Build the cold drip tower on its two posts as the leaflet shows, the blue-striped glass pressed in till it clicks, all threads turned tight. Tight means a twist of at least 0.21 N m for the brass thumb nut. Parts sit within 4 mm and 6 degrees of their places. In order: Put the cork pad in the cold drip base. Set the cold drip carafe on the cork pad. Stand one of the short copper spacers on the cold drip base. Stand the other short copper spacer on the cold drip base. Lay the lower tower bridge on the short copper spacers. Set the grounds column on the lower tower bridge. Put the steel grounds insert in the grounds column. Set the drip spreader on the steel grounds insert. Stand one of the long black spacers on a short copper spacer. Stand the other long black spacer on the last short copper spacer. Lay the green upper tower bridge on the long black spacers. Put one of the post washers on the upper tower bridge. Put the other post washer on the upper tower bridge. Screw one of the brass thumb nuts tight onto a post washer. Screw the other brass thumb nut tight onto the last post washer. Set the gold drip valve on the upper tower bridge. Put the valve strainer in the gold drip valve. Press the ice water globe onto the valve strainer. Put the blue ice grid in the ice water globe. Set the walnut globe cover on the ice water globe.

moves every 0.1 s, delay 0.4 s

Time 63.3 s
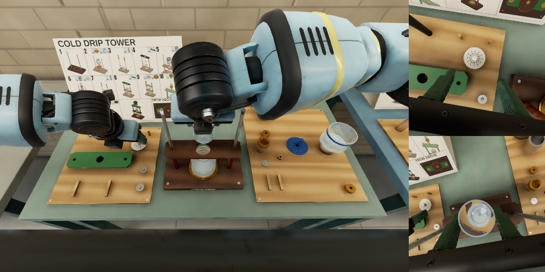C555 R500588320501590544600498501055e575534304 L443622333500594533600501498073e380539281 E500555

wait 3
R501502500
R502504500
R502505499500500501500
R501504499
R500504500
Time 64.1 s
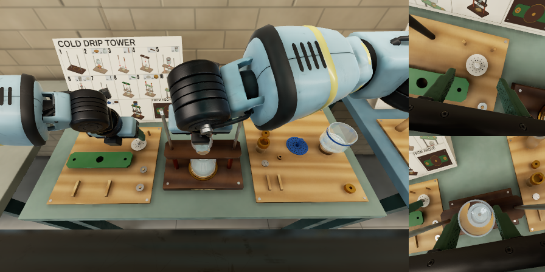C555 R500590319501590544600498501055e575536304 L442622335500594534600500500073e379540281 E500555

R500505500
R500505500
R500505500
R500505500
R500505500
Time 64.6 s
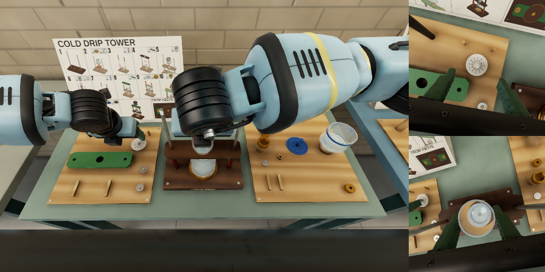C555 R500592319500590544600499501055e576537304 L442622335500594534600500500073e379540281 E500555

R500505500
R500505500
R500505500
R500504500
R500502500
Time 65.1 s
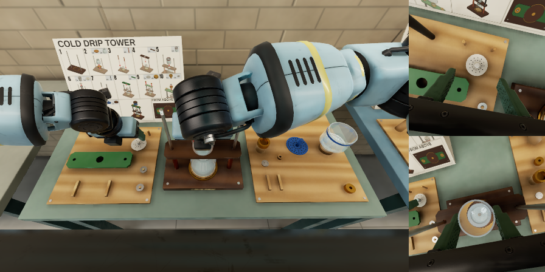C555 R500595319500590544600499501055e576539304 L442622335500594534600500500073e379540281 E500555

hold
R500501500
hold
R500501500500500500523
hold
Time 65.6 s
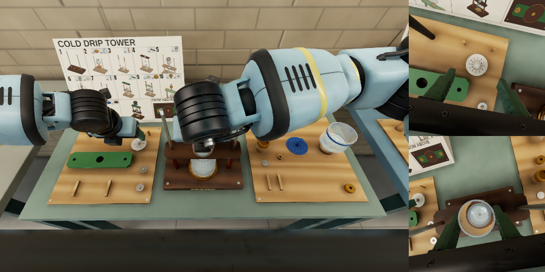C555 R500597319500590544600499501055e576540304 L442622335500594534600500500073e379540281 E500555

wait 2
R500498499
R500490495
R500479491
R500468493499500500500
R501463500498500500500
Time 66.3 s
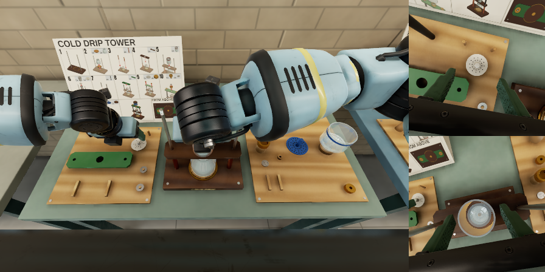C555 R500597319500590544600499501078e576540304 L442622335500594534600500500073e379540281 E500555

R506466517497500500500
R513473532497500500500
R522484539497500500500
R529494540498500500500
R534504536498500500500
